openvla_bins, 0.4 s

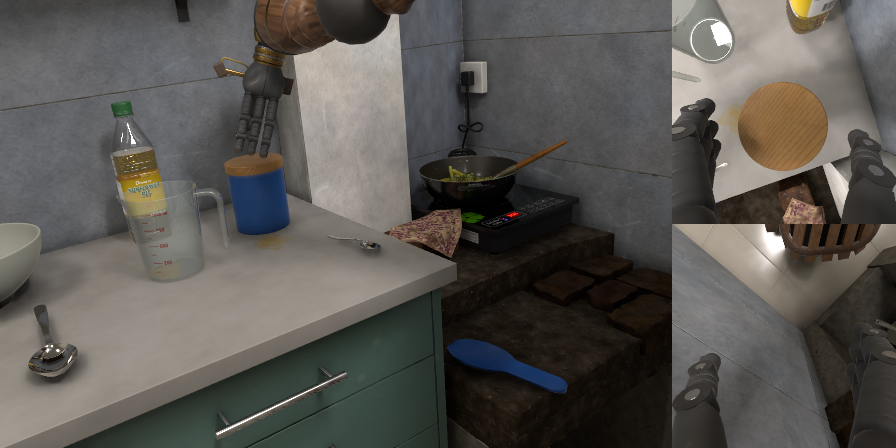R 831 203 914, 11 93 34, -97 2 24, 126, tips 0 -75 145, 23 74 147, 0 74 147, -23 74 147. L -165 -165 1085, -25 93 28, -16 -32 93, 126, tips 0 76 145, 23 -74 147, 0 -74 147, -23 -74 147. Camera 613, -11 -94 -34

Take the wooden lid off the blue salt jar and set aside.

128 128 128 128 128 128 255 128 128 128 128 128 128 128 128 128 128 128 128 131 151 136 128 128 128 255 128 128 128 128 128 128 128 128 128 128 128 128
